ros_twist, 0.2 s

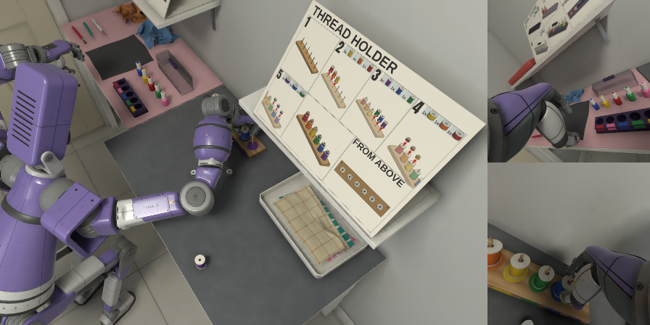R 697 -360 53, 3 -1 -100, 86 -50 3, 22, tips 15 27 124, 21 65 126, 4 63 125, -13 58 122. L 519 245 202, 34 3 -94, -94 -8 -34, 40, tips 15 -19 124, 21 -74 126, 4 -74 125, -13 -74 122. Base. Camera -9 -814 1081, 47 31 -83, 55 -84 0

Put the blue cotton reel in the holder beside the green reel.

right_twist: {linear: {x: 0.000, y: 0.000, z: -0.002}, angular: {x: 0.00, y: 0.00, z: 0.00}}
right_gripper: {position: 0.007}
right_thumb: {thumb_x: 0.000, thumb_y: -0.009, thumb_z: 0.002}
right_index: {index_x: 0.001, index_y: 0.008, index_z: 0.002}
right_middle: {middle_x: 0.000, middle_y: 0.000, middle_z: 0.000}
right_ring: {ring_x: 0.000, ring_y: 0.000, ring_z: 0.000}
left_twist: {linear: {x: 0.000, y: 0.000, z: 0.000}, angular: {x: 0.00, y: 0.00, z: 0.00}}
left_gripper: {position: 0.040}
left_thumb: {thumb_x: 0.000, thumb_y: 0.000, thumb_z: 0.000}
left_index: {index_x: 0.000, index_y: 0.000, index_z: 0.000}
left_middle: {middle_x: 0.000, middle_y: 0.000, middle_z: 0.000}
left_ring: {ring_x: 0.000, ring_y: 0.000, ring_z: 0.000}
cmd_vel: {linear: {x: 0.000, y: 0.000}, angular: {z: 0.00}}
